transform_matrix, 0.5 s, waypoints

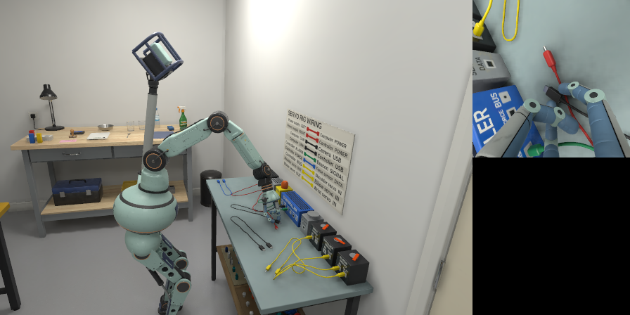R 548 -287 22, 20 -49 -85, -31 79 -53, 31, tips 0 28 102, 19 11 147, -18 11 147. Base. Camera -18 -1521 795, 25 91 -32, 97 -26 3
matrix: -0.929 -0.313 0.197 0.548 -0.370 0.787 -0.494 -0.287 0.000 -0.532 -0.847 0.022; gripper: 0.031; thumb: 0.000 0.028 0.102; index: 0.019 0.011 0.147; middle: -0.018 0.011 0.147
base: 0.000 0.000 0.000

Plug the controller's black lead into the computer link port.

matrix: -0.929 -0.313 0.197 0.548 -0.370 0.787 -0.494 -0.287 0.000 -0.532 -0.847 0.018; index: 0.019 0.010 0.147
